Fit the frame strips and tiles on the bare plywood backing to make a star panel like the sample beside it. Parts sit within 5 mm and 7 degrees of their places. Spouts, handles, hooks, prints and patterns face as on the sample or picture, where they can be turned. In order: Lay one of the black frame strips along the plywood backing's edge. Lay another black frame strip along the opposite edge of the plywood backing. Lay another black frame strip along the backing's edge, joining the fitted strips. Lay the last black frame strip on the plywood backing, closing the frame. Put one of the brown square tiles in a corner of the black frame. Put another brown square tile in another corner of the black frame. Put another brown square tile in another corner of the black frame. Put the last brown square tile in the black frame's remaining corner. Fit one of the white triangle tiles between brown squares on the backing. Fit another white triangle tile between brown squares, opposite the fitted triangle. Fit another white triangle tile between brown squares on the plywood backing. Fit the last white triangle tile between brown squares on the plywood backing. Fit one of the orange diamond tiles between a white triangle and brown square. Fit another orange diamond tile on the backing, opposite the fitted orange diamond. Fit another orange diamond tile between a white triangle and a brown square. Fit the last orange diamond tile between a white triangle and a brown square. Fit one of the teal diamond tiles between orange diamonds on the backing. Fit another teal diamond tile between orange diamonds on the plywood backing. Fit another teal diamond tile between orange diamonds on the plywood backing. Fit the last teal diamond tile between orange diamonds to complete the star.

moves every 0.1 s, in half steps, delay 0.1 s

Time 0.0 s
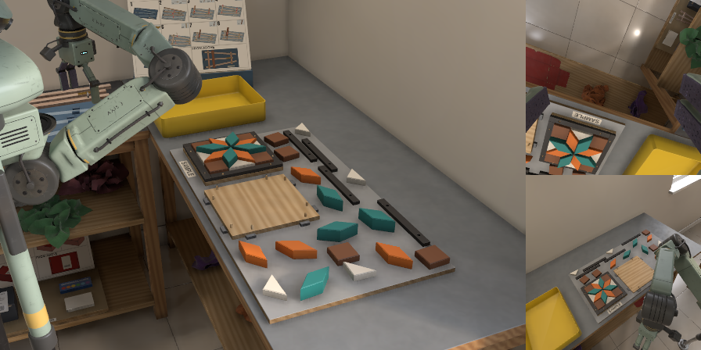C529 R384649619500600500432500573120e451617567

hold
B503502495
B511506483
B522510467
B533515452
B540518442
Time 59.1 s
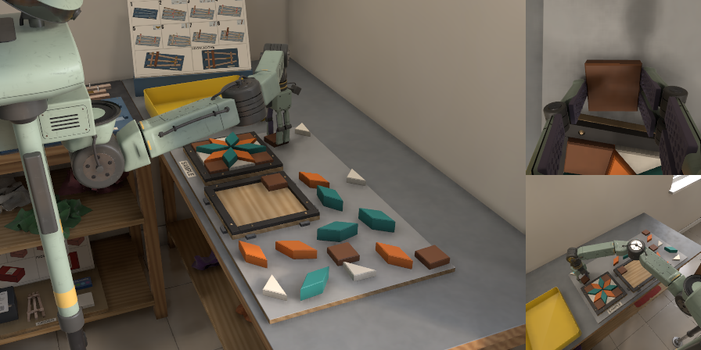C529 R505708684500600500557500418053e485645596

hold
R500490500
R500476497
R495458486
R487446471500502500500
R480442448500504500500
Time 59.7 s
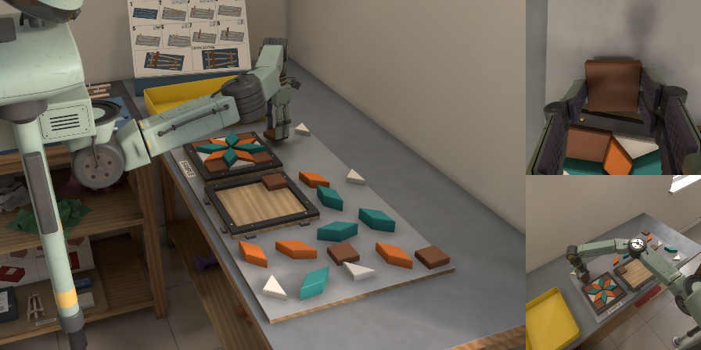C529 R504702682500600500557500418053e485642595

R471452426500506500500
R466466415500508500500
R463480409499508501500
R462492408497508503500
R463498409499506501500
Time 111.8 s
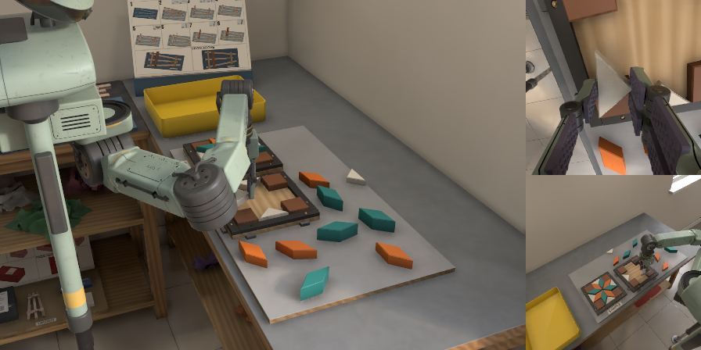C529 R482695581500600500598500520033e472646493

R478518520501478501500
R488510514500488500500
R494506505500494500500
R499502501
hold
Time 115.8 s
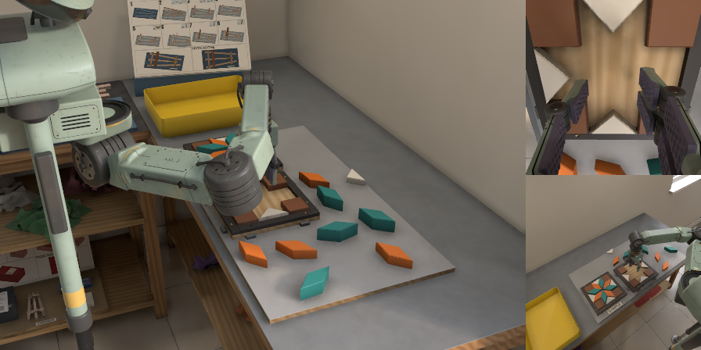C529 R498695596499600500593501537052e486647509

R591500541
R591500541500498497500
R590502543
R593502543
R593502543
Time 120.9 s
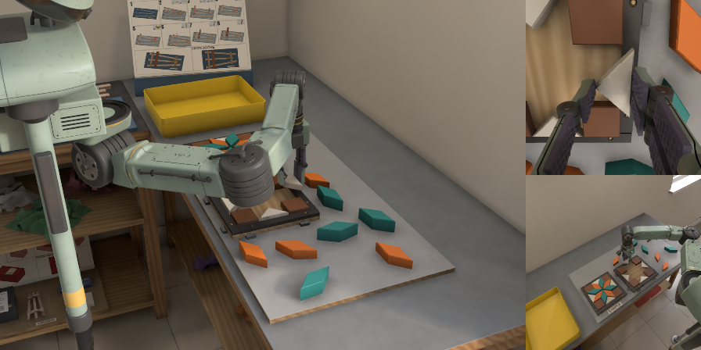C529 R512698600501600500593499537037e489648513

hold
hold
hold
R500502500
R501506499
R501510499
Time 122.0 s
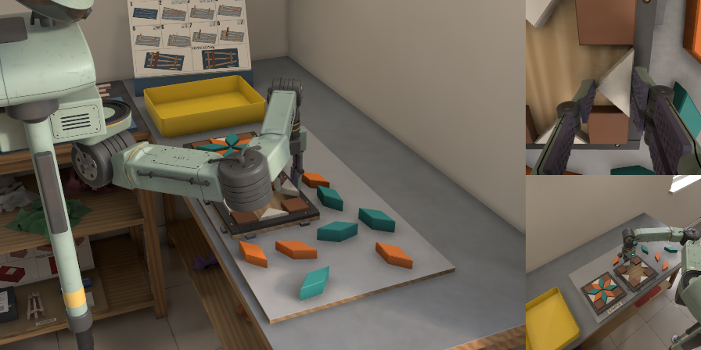C529 R511702599500600500593500537037e488650512

R500510500
R501510499
R503510500
R503508500
R501506501
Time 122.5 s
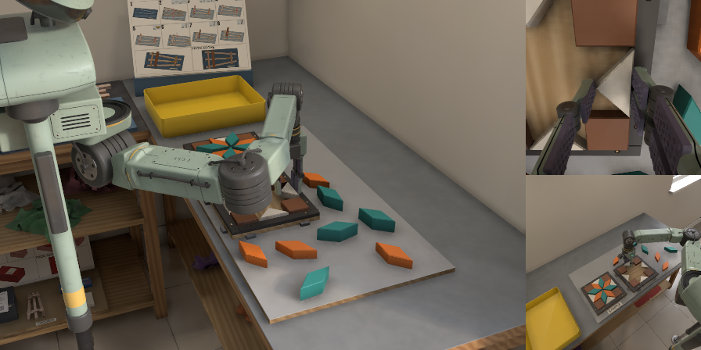C529 R511704599500600500593500537037e488652512

hold
hold
R500502500500500500510
R500500500500500500509
hold
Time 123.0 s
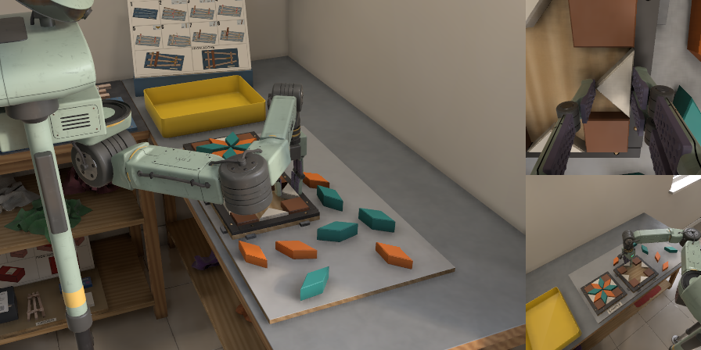C529 R511705599500600500593500537039e489652512

hold
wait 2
R500494500
R500486500500500500506
R503476503
R507474507500498500500
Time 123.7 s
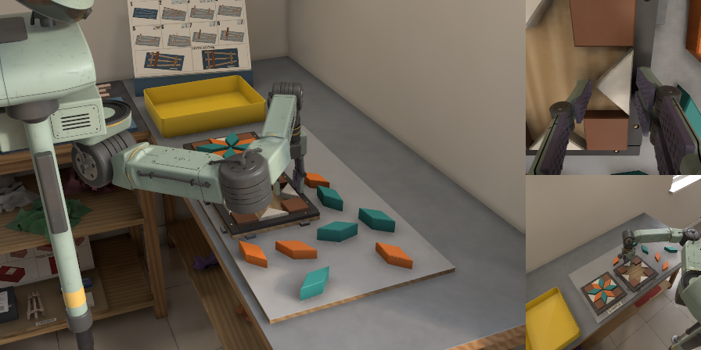C529 R511703599500600500593500537047e489651512

R520480522500496500500
R536488537500492500500
R550496549500490500500
R558500558500488500500
R557504557500488500500
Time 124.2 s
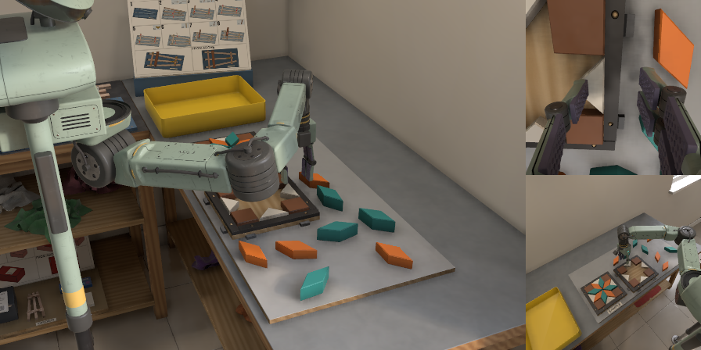C529 R518699607500600500591500542052e493648521

R548506551501490499500
R535506536501494499500
R522506521
R511504509500498497500
hold
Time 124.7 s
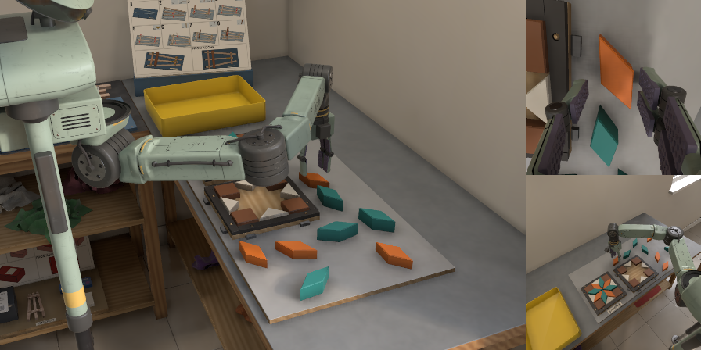C529 R530700618499600500588501548052e497649535

hold
hold
R499508499
R497518500
R499522501
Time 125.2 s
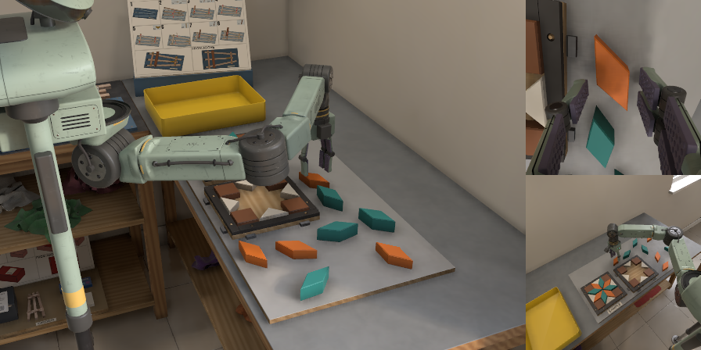C529 R530701619500600500587500549052e497649535

R500522500501500501490
R500516500
R500510500500500500500
hold
hold
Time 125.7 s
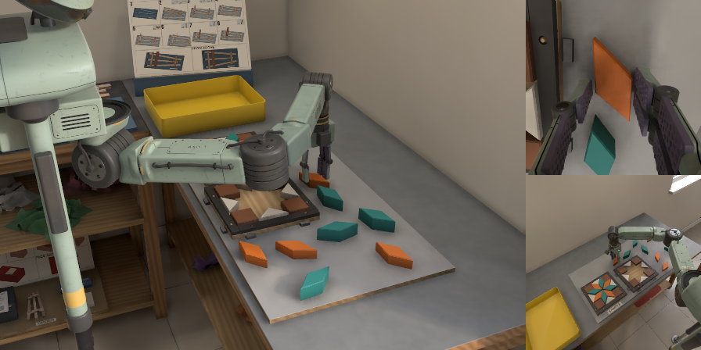C529 R530706619500600500587500549042e497652534

R500500500500500500487
hold
hold
hold
hold
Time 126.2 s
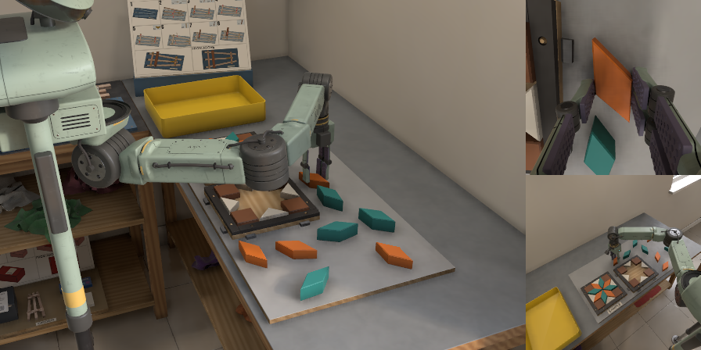C529 R530706619500600500587500549038e498652534

hold
hold
hold
R500492500
R500480500
R497464500
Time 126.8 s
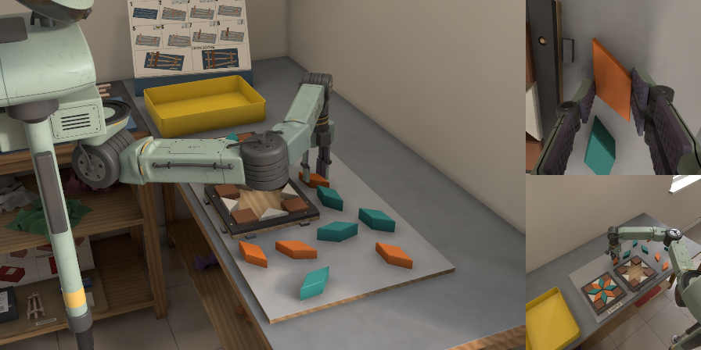C529 R530705619500600500587500549037e497651534

R490454495500502500500
R471456489
R450466481500504500500e490490471
R432480473499506501500
R419490468499508501500
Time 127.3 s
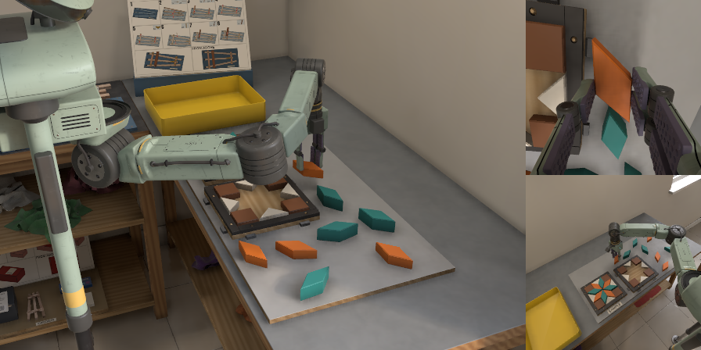C529 R524695616501600500588499547037e496647531

R412496466499508501500
R412500466500508503500
R414502467500506503500
R415504469500506503500
R422508471500508503500
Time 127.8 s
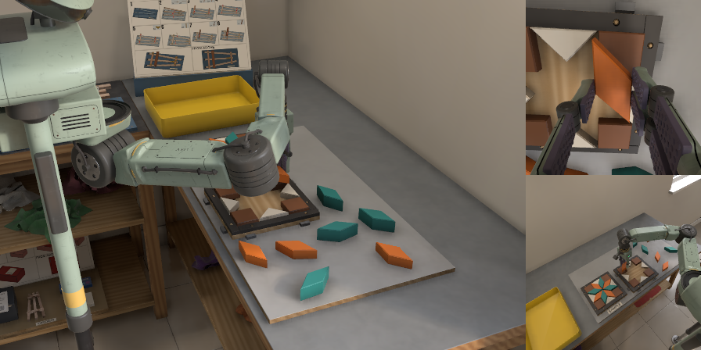C529 R501694607501600500591499541037e491645518

R433514474
R454514482500504500500
R471510489
R486504494
R496502498
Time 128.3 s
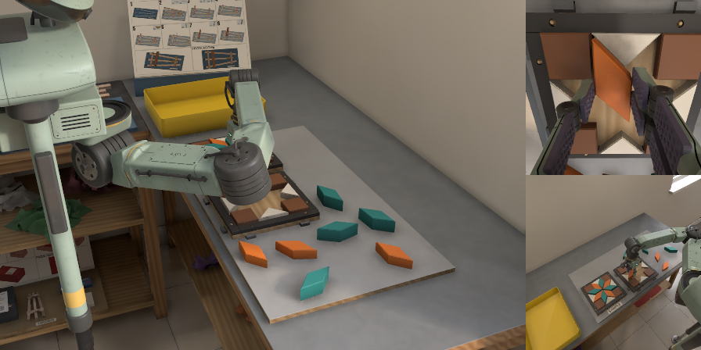C529 R486697601501600500593499537037e487646511

hold
hold
hold
R500504500
R500508500499500501500
R499510501
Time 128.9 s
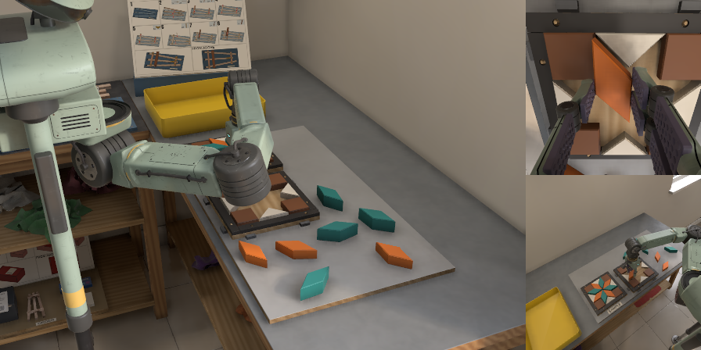C529 R485697601500600500593500537037e487646511

R501510501
R500510500
R500510500
R500510500
R500510500
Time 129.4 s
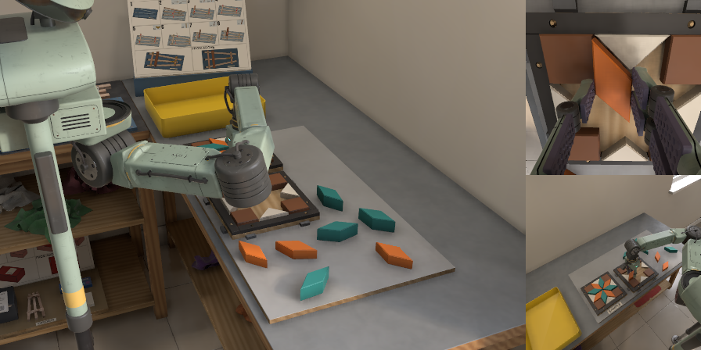C529 R485700601500600499593500537037e488647512

R499510501
R499508501
R499508501
R499508501
hold
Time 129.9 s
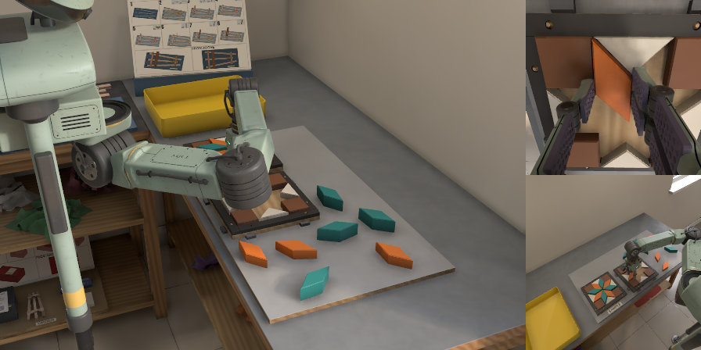C529 R485703602500600499593500537037e488648512

hold
R500502500500500500510
R500500500500500500509
hold
hold
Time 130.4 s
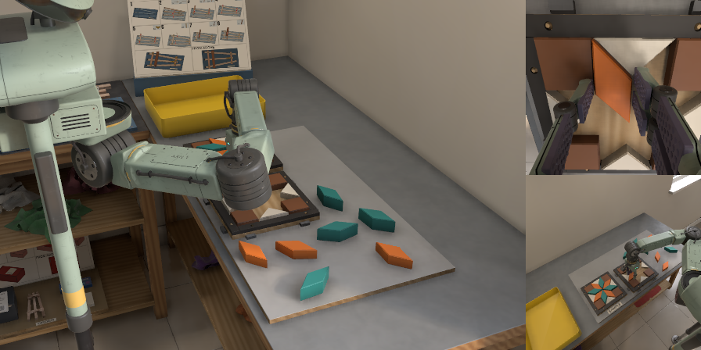C529 R485703602500600500593500537045e488649512

hold
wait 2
R500492500
R500482497500500500506
R502468487
R503460470
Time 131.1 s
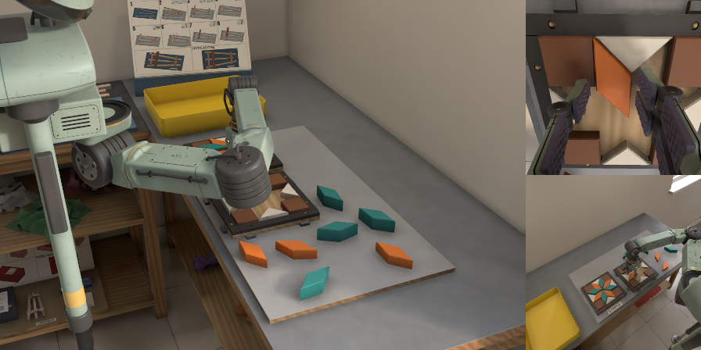C529 R485700601500600500593500537051e488648512

R504464445500502500500
R505476422e451512431
R506488411500502500500e433500420
R506496405500502500500e416482417
R508498404500502500500e413492422
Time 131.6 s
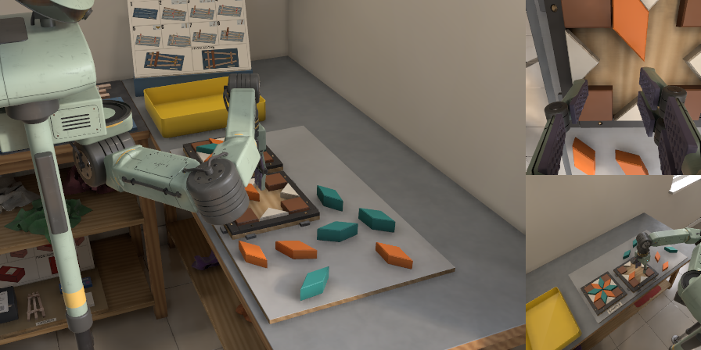C529 R486693583500600500593500536052e476647497

R506500405499504501500e416506431
R507500407e408490437
R506502405499502501500e405490446
R506510405e410512452
R506520408500502500500
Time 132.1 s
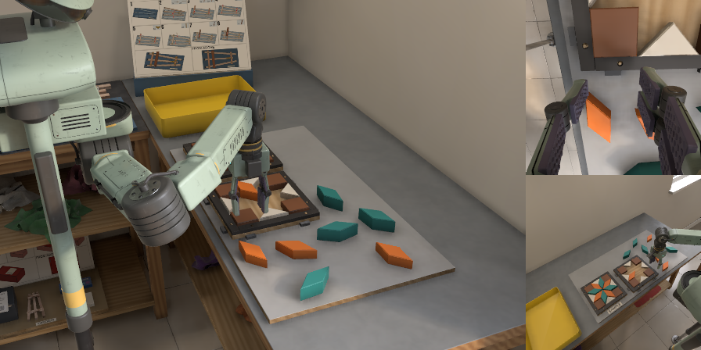C529 R488694557500600500594500534052e451645478

R507528415
R505530428497502500500
R504526451497502500500
R503516470
R502508485
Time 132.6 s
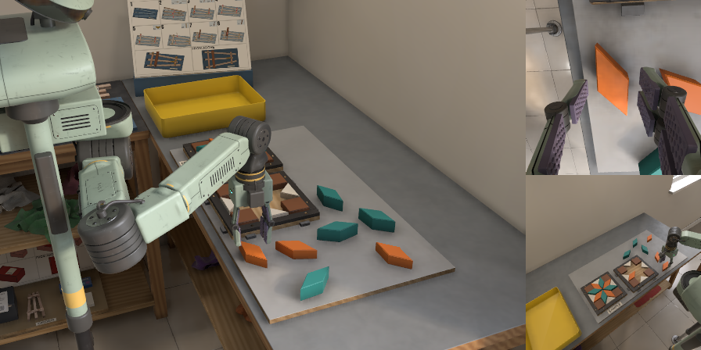C529 R490700538500600500595500532052e433653470

hold
hold
hold
R501506501
R501514501
R501520501
